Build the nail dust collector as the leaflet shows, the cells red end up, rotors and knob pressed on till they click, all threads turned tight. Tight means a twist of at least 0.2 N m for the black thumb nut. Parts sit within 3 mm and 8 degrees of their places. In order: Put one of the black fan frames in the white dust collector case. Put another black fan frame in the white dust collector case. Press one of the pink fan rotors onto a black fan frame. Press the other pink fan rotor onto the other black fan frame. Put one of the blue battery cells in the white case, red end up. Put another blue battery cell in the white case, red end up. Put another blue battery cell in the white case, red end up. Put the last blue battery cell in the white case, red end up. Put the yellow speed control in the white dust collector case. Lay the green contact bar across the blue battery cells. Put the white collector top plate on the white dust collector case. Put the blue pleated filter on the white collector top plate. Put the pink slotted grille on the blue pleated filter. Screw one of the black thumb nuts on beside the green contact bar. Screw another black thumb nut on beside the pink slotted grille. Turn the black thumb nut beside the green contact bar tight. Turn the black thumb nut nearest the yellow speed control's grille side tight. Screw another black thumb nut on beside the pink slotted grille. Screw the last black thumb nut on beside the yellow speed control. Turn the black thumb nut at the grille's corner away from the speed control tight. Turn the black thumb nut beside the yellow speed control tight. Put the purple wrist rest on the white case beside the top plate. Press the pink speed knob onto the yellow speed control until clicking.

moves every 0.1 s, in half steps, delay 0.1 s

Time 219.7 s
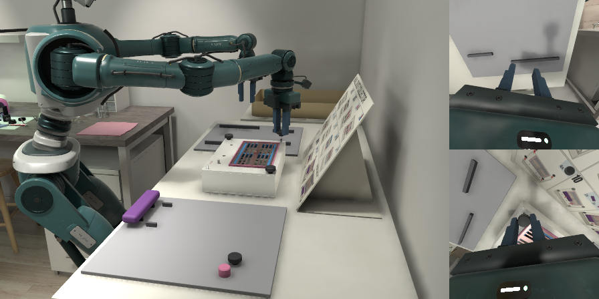C518 R544590558501600500561499420025e485537512 L522582641500600501415499553036e451531665

hold
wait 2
R500506500
R500512500
R500514500
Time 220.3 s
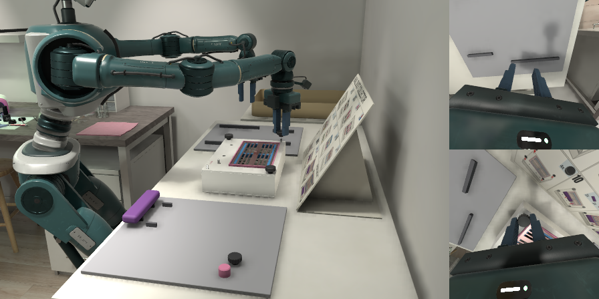C518 R544591558501600500560499420025e485537511 L522582641500600501415499553036e451531665

R500510500
R500508500
R500506500
R500504500
